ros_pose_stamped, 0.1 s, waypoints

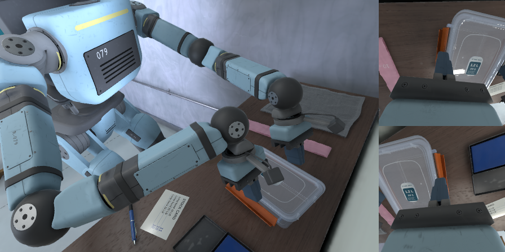R 677 -329 84, 34 -16 -93, -53 -85 -4, 0. L 766 -191 84, 28 -24 -93, -56 -83 5, 0. Camera 698 -660 514, -34 74 -58, 93 35 -10
right_pose: {position: {x: 0.6770, y: -0.3287, z: 0.0842}, orientation: {x: 0.943, y: -0.274, z: 0.187, w: 0.031}}
right_gripper: {position: 0.0000}
left_pose: {position: {x: 0.7662, y: -0.1908, z: 0.0842}, orientation: {x: 0.940, y: -0.284, z: 0.172, w: 0.076}}
left_gripper: {position: 0.0000}

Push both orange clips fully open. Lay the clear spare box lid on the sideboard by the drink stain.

right_pose: {position: {x: 0.6793, y: -0.3253, z: 0.0872}, orientation: {x: 0.943, y: -0.273, z: 0.190, w: 0.025}}
right_gripper: {position: 0.0003}
left_pose: {position: {x: 0.7628, y: -0.1954, z: 0.0872}, orientation: {x: 0.939, y: -0.287, z: 0.174, w: 0.083}}
left_gripper: {position: 0.0001}
